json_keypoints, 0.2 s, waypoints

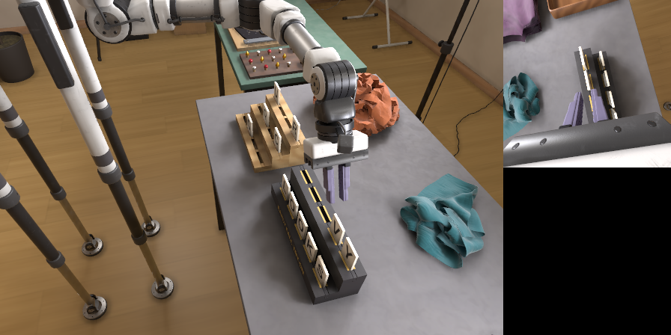R 577 -581 177, -4 -44 -90, -99 11 -1, 17. Base. Camera 270 -933 710, 24 65 -72, 94 -34 0
{"arm": {"points": [581.5, -528.5, 284.7, 595.1, -582.9, 177.0, 558.6, -578.9, 176.6]}, "base": [0.0, 0.0, 0.000]}

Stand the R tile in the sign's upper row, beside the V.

{"arm": {"points": [591.8, -473.6, 299.5, 607.1, -528.3, 191.8, 565.7, -523.8, 191.6]}, "base": [-0.3, -0.1, 0.000]}
